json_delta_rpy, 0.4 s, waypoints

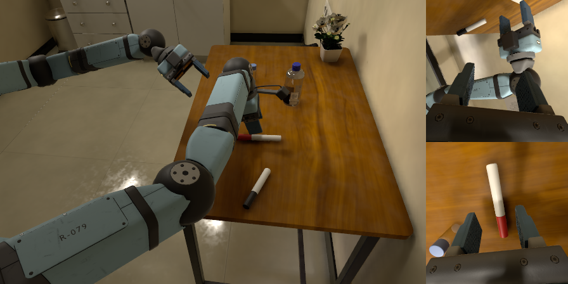R 820 -66 66, 22 -20 -96, -68 -73 0, 52. L 717 67 181, 26 -85 -45, 88 2 47, 63. Camera 346 -556 642, 40 60 -69, 80 -59 -5

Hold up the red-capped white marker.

{"right": {"position": {"x": 26.0, "y": -27.2, "z": -48.9}, "rotation": {"roll": 0.0, "pitch": 0.1, "yaw": 0.0}, "grip": 0.40}, "left": {"position": {"x": 0.0, "y": -0.2, "z": 0.0}}}
